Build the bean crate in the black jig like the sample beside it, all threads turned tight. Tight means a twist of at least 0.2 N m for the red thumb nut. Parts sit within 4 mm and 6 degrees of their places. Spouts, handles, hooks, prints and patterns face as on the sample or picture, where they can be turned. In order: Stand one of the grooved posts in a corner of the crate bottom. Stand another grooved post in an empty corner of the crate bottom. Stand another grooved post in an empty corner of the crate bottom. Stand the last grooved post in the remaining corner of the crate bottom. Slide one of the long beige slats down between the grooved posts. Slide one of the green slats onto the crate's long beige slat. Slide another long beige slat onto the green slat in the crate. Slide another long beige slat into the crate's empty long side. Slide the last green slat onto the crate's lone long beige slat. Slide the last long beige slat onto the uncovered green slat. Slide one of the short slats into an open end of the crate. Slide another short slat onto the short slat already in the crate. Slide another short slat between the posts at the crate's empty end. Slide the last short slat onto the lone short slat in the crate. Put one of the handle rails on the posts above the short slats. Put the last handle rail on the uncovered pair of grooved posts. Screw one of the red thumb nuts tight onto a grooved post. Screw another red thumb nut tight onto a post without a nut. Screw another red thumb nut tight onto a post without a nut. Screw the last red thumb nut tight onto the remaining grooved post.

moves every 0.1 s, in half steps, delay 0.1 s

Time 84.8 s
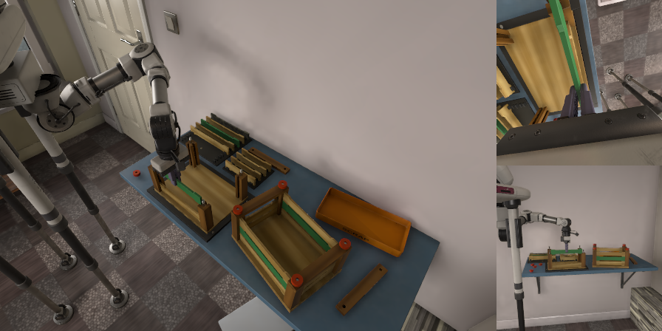C545 R438687416500600500434500425007e409617501

R500550500
R500562500
R500564500
R500558500
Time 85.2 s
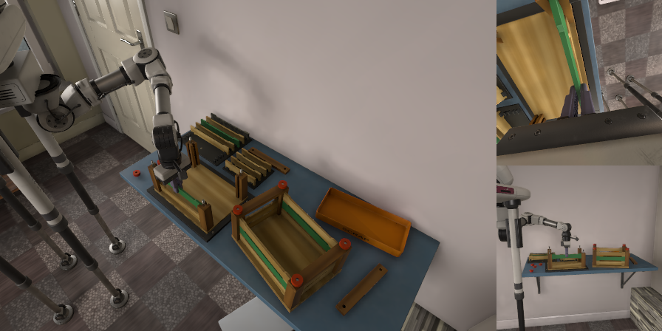C545 R438698416500600500434500425007e411622500

R500542500
R500524500
R500510500
hold
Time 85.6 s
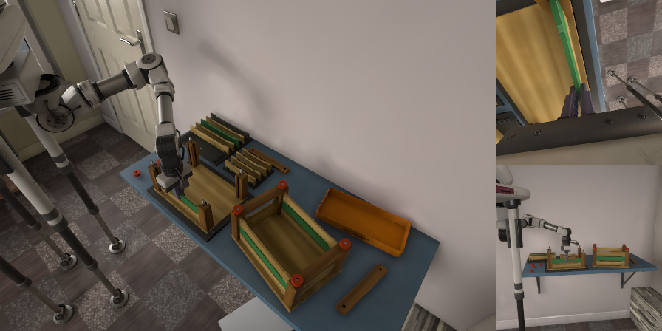C545 R438704416500600500434500425007e412625500

hold
R500500500
hold
hold
hold
R500500500500500500513
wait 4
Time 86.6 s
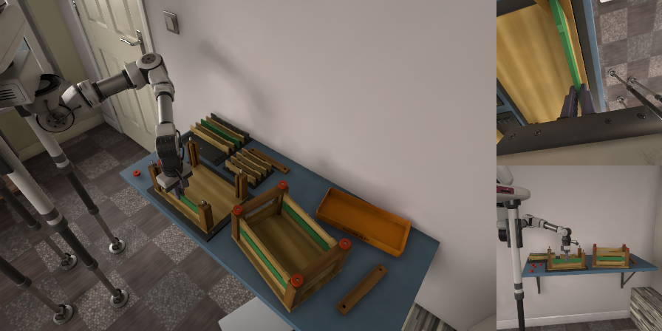C545 R438704416500600500434500425020e412625500

hold
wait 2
R500484500
R500464503
R503438513
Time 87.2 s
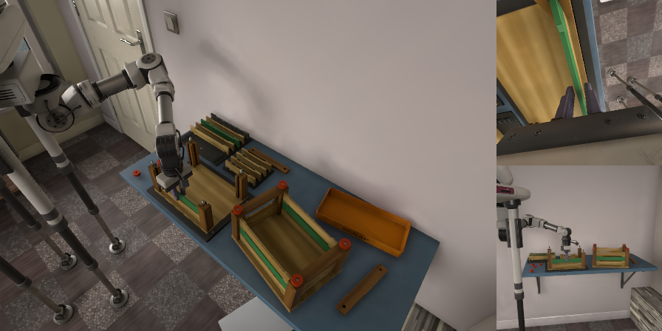C545 R438702416500600500434500425020e412623500

R506422528
R511424556
R514438581
R515452598
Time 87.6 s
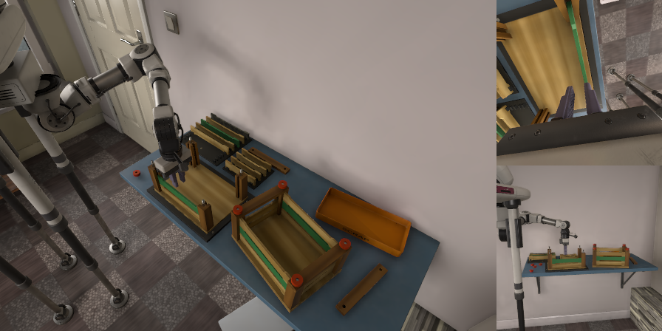C545 R440687425501600500434500425020e404616509

R517462605
R521472607500500500500
R519478609
R519482609
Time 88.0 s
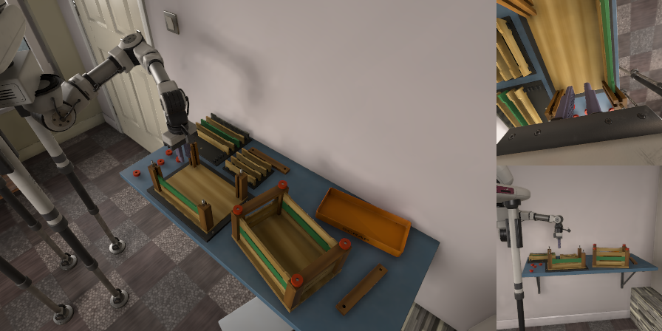C545 R443680447500600500434500425020e390615522

R519484609
R521488610
R520492612
R520498612
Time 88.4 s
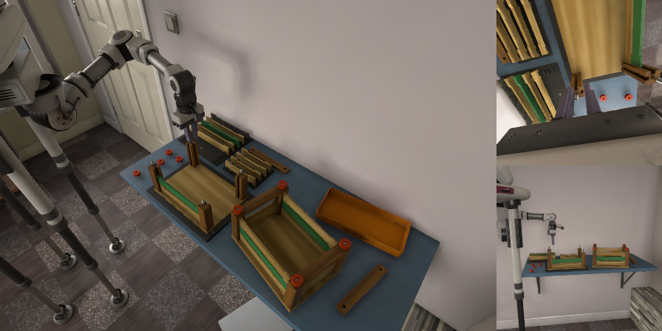C545 R447677470500600499434500425020e378616530

R519506609
R519516609
R518526608
R517544599
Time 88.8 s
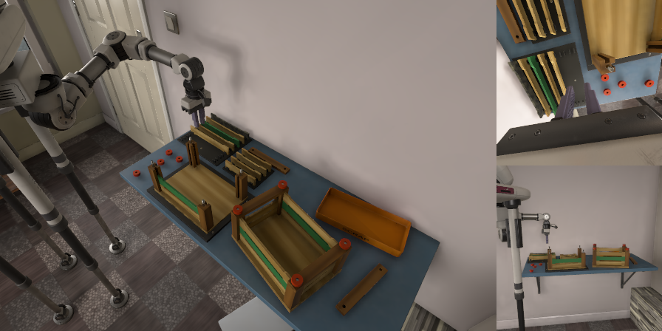C545 R451678493500600499434500425020e371620535

R516562585
R511580566
R507588545
R504574524
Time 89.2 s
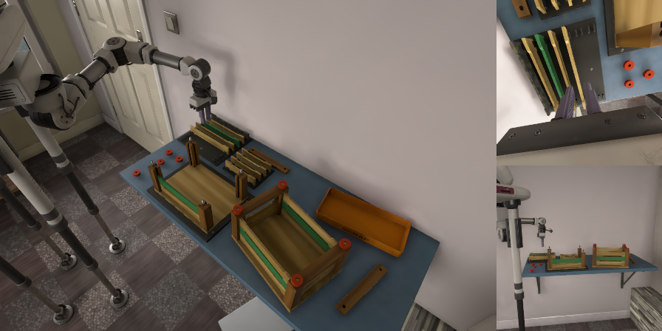C545 R454692509500600499434499425020e369629538

R502552510
R502524501
hold
R501500498
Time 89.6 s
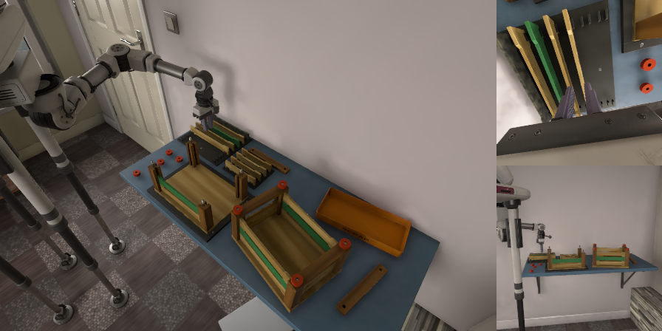C545 R454702511500600500434500425020e369632539

hold
R498502499
R498514496
R498532493
R498552493
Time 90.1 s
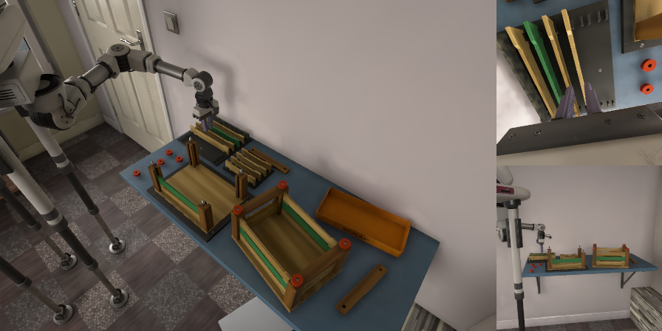C545 R454704511500600500434500425020e369634539

R498564496
R498556499501500498500
R500538500
R500518500
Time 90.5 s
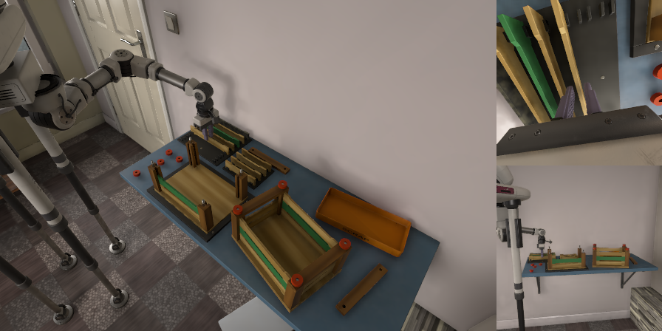C545 R454715510501600500434501425020e370639539

hold
hold
R500498500500500500480
hold
hold
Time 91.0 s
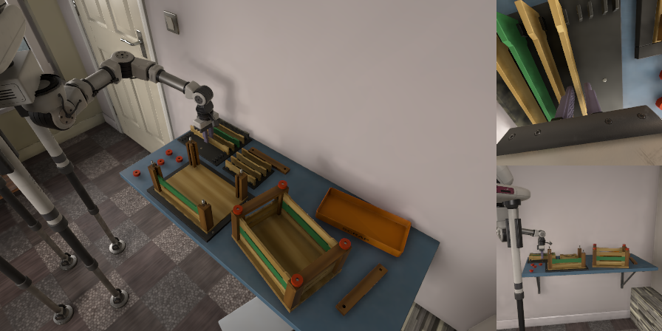C545 R454717510501600500434501425020e370639539

hold
hold
hold
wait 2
R500486500e499500504
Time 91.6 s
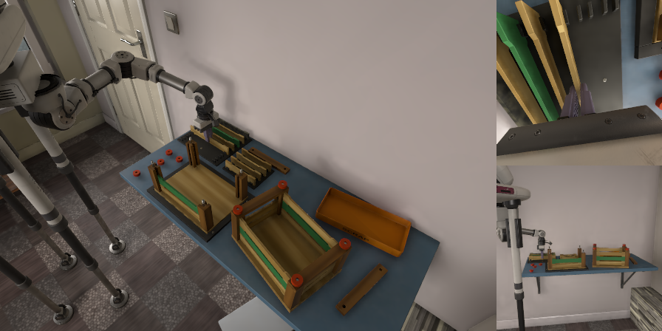C545 R454717510501600500434501425007e370639539

R500466500
R500436500
R499412494
R498400483
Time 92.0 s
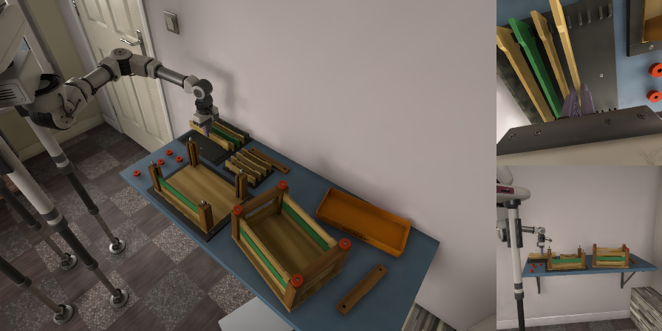C545 R454704510501600500434501425007e369634539

R496396471
R493400455
R490410440
R487424425
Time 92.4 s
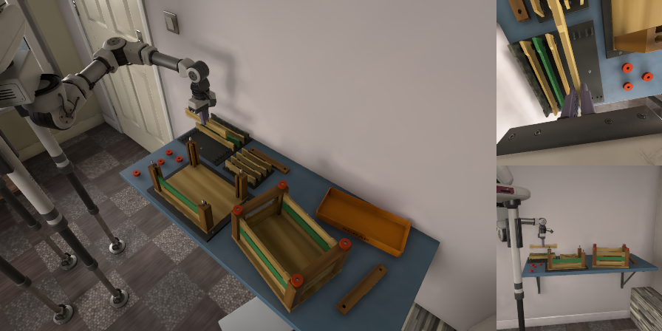C545 R452684501501600500434501425007e369623537

R486436413499500502500
R483450404
R483464398
R481476394
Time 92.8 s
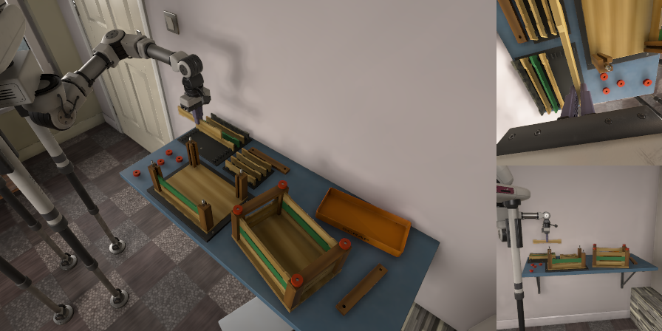C545 R449673481501600500434501425007e375615532

R482486392
R482492390
R482496390
R481500391
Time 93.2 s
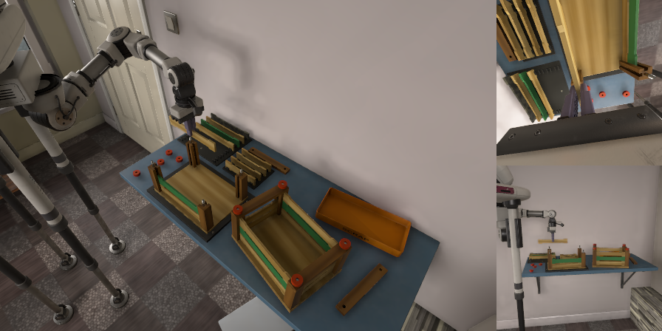C545 R445671458501600500434501425007e385611525

R481502391e562512455
R482504390e571530452
R482506390e568518442
R481508391
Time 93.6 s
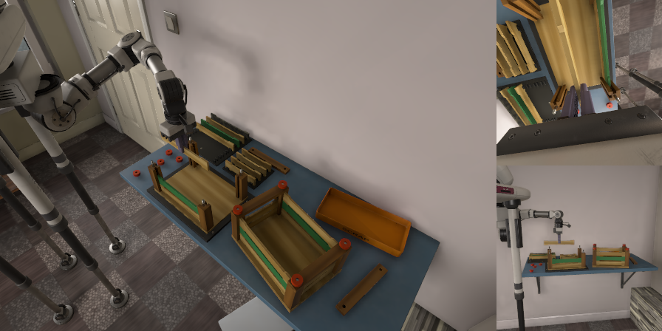C545 R441671435501600500434501425007e398614514

R481510394
R484518412
R491524436
R495532465
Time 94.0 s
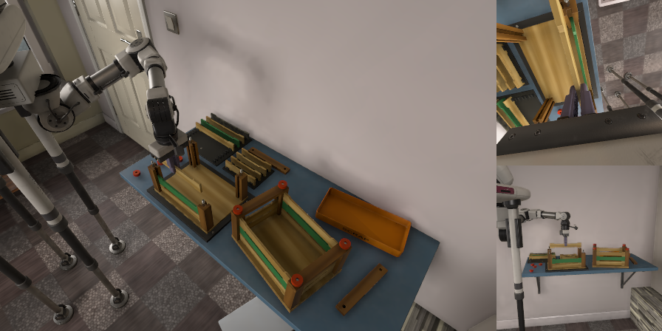C545 R438675417501600500434501425007e408613501

R499536489
R500530500
R500522503
hold
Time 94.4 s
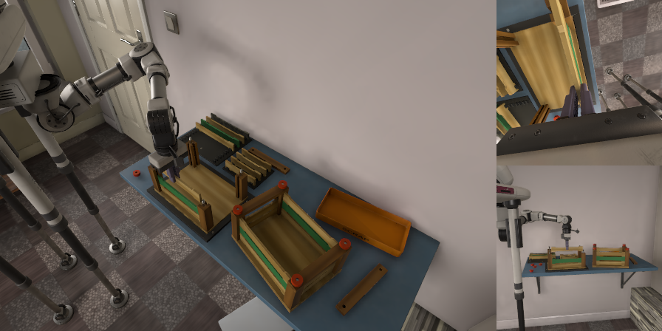C545 R438681415501600500434500425007e410616500

hold
R500500500
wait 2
R500504503
R499508504
R499510507
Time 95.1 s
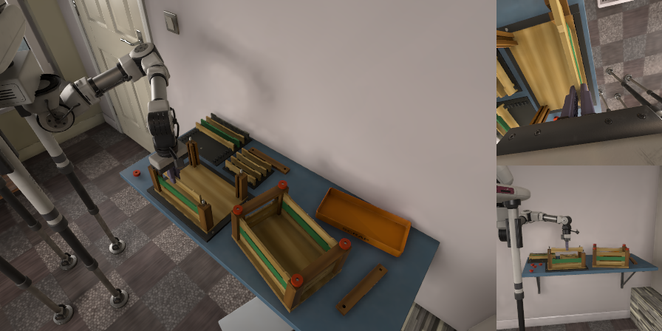C545 R438682416501600500434501425007e410616501

R499510504
R500512500
R501512498
R500510500
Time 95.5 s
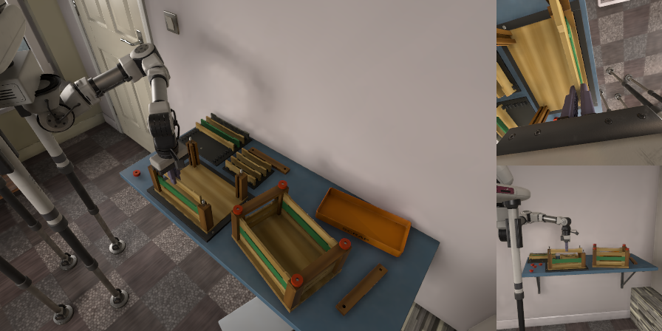C545 R438685416501600500434500425007e410617501

hold
hold
hold
R500510500
R500524500
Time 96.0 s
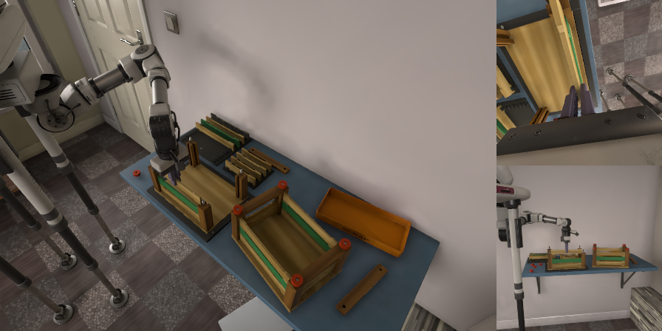C545 R438686416501600500434501425007e410618501

R500536500
R501538498
R500530500
R500518500
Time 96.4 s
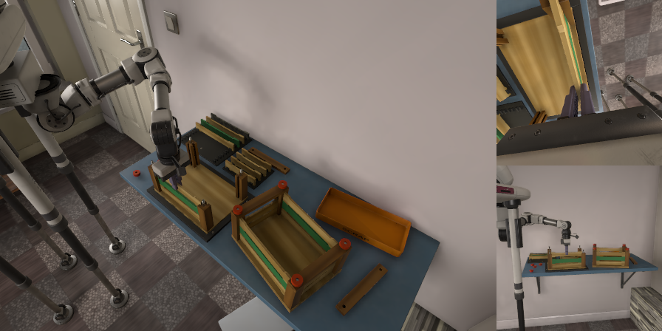C545 R438693416501600500434500425007e411621501

R500508500
R500504500
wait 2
R500502500500500500513
hold
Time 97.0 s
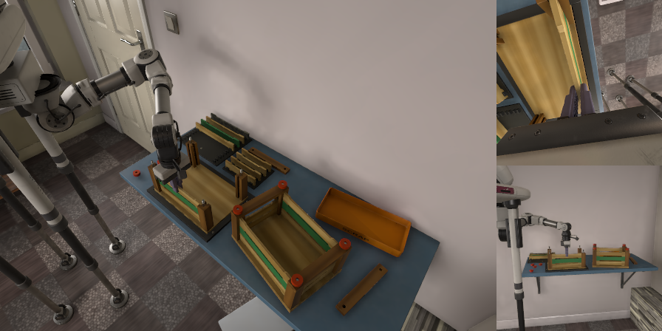C545 R438694416501600500434500425007e411622501

hold
hold
hold
hold
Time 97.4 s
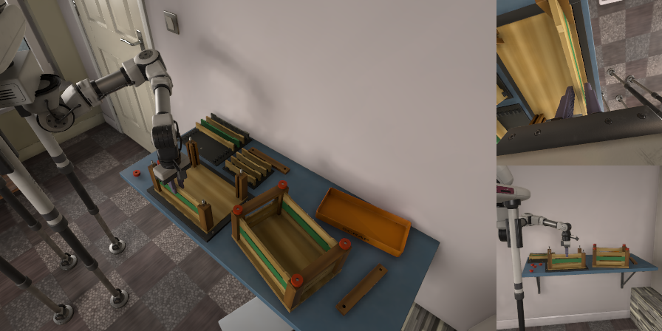C545 R438695416501600500434500425020e411622501

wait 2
R500482500
R502466501
R501456506
R503458515
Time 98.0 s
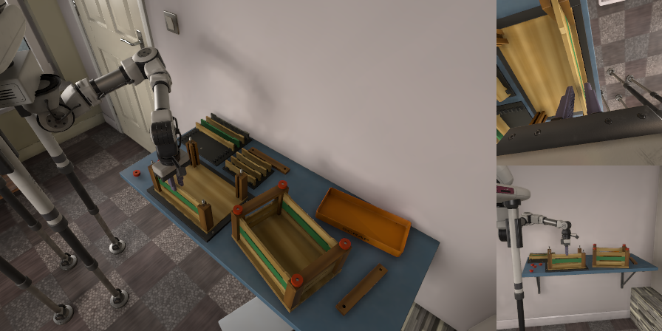C545 R438689417501600500434501425020e410619501

R510464542
R517468571
R519474593
R522480603
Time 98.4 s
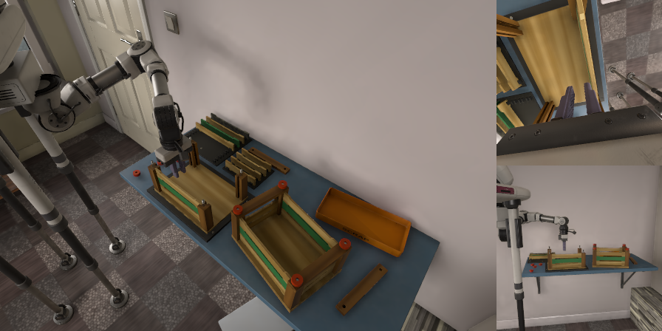C545 R441682430501600500434500425020e402616511

R523484607
R523484607
R523486607e447510549
R525488606e452514543
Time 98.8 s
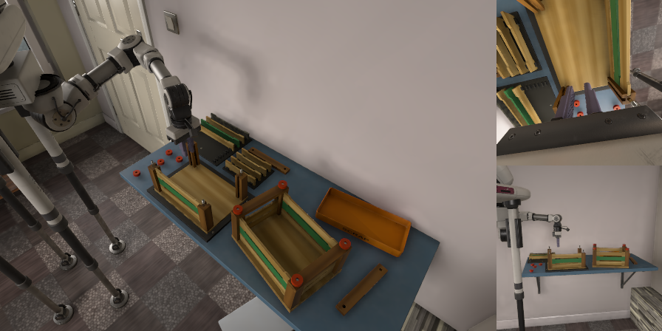C545 R446678452501600500434500425020e390617523

R523488607
R523488607
R523492607
R523496607502500501500
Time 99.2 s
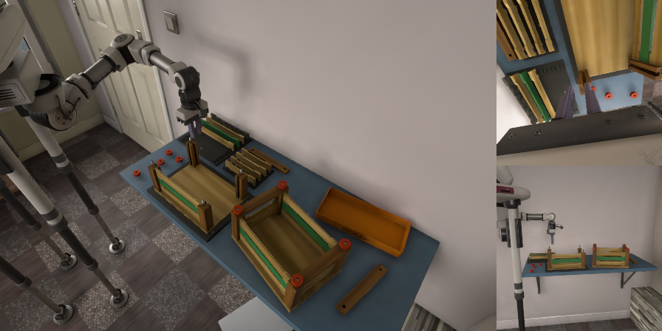C545 R450676474501600500434500425020e380619531

R523502607
R523508607
R525518606
R523530601
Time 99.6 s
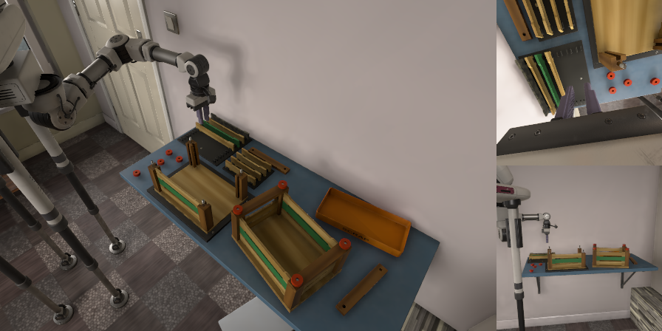C545 R455678497500600500434500425020e374622535

R521546595
R518562585
R515578564
R510584542
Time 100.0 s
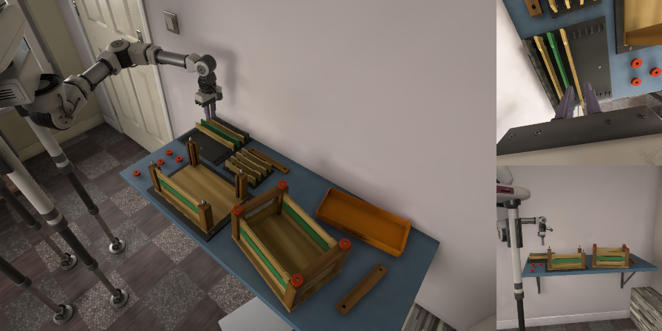C545 R459690515500600500434500425020e372630537

R505572522
R502550510
R500524503
hold
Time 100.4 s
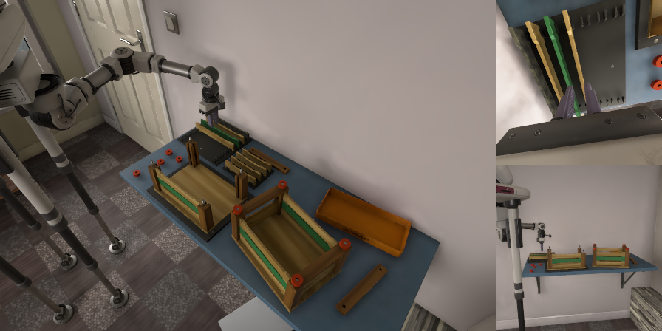C545 R460701518500600500434500425020e372635537

hold
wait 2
R499514494
R499534492
R498556493
